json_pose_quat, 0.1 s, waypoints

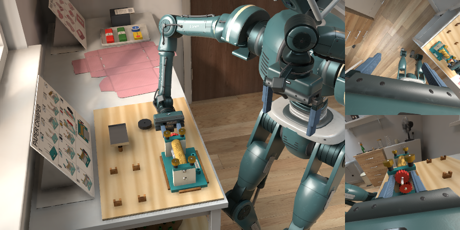R 325 -290 82, 50 86 -8, 87 -50 0, 44. L 405 217 478, 0 0 -100, 0 -100 0, 110. Base. Camera 1103 657 1065, -51 -63 -58, -75 66 -4
{"right": {"position": [0.325, -0.290, 0.082], "rotation": [0.340, -0.635, -0.367, -0.589], "gripper": 0.044}, "left": {"position": [0.405, 0.217, 0.478], "rotation": [0.000, 1.000, 0.001, 0.000], "gripper": 0.110}, "base": [0.000, 0.000, 0.000]}

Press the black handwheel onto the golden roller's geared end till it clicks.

{"right": {"position": [0.315, -0.301, 0.082], "rotation": [0.338, -0.639, -0.366, -0.586]}, "left": {"position": [0.406, 0.218, 0.478]}, "base": [0.000, 0.000, 0.001]}
